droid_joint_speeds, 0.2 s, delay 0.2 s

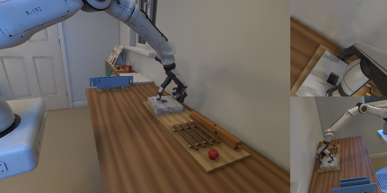R joints -16 56 64 -28 47 24, 794 206 64, -24 5 -97, 95 -17 -24, 113, tips 22 1 177, 34 135 178, 9 135 178, -14 57 94, -30 55 85. Torso joints 522. Base. Camera 276 -442 404, 44 81 -38, 89 -46 6

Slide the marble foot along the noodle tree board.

[-0.04, -0.14, 0.26, -0.03, -0.12, 0.14, 0.26, 0.000, 0.000, 0.000, -0.003, -0.011, 0.001, 0.001, -0.014, 0.003, 0.000, 0.000, 0.000, 0.000, 0.000, 0.000, 0.000, 0.000, 0.000, 0.00]
